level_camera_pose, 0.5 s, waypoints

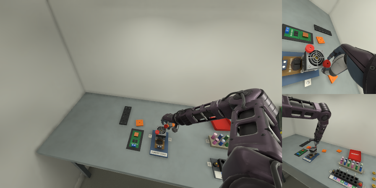R 155 647 433, -1 100 0, -64 -1 77, 18, tips 13 18 104, 13 60 105, 6 37 60, -8 34 52, -19 34 46. Base. Camera 758, 0 66 75, 100 0 0
R539662358499600500436499577018t500500500i500500500m500500500r500500500l500500500 B500500500

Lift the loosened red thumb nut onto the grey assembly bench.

R539662358500600500547500588018t500501500m500500503r500500503l501499504
